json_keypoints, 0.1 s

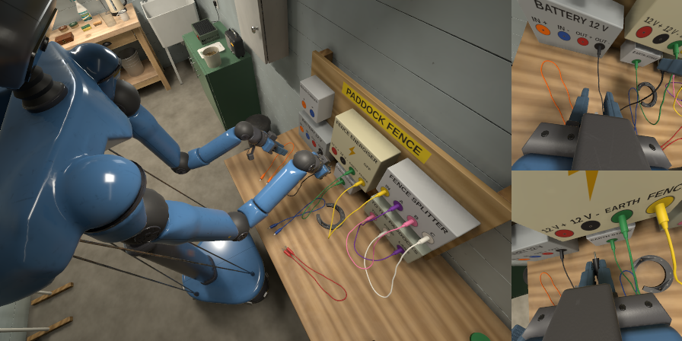R 653 -94 190, 56 14 -82, 0 -98 -18, 11. L 547 84 190, 62 -18 -76, -5 -98 19, 30. Base. Camera 278 -511 1024, 12 55 -83, 90 -42 -15
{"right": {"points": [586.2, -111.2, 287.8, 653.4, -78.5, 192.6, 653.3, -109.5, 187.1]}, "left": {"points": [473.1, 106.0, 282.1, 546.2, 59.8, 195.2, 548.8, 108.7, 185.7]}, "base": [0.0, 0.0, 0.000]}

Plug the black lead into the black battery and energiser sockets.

{"right": {"points": [586.4, -111.5, 287.8, 653.5, -84.4, 191.6, 653.5, -104.1, 188.1]}, "left": {"points": [430.9, 120.3, 311.9, 498.0, 76.9, 218.9, 499.5, 126.0, 210.5]}, "base": [0.1, 0.0, 0.000]}
